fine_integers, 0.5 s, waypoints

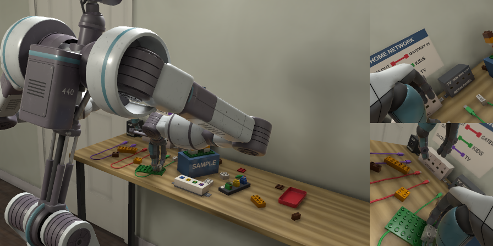R 551 124 816, 0 0 -100, 93 37 0, 27, tips 22 34 153, 30 81 154, 6 81 154. L 667 281 919, 33 -18 -93, -90 24 -36, 45, tips 22 -25 153, 30 -91 155, 6 -90 154. Base. Camera -745 -894 1547, 79 53 -31, 57 -82 5
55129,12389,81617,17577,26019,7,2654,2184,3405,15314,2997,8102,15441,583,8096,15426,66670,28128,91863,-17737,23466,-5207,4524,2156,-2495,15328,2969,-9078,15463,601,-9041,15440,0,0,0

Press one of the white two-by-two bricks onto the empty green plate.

55070,12271,80345,17650,26141,411,1100,2284,5505,14714,2897,6802,15041,583,7396,15226,66708,28133,91840,-17738,23466,-5208,4522,2170,-2474,15330,2967,-9089,15396,601,-9062,15446,-12,12,-2
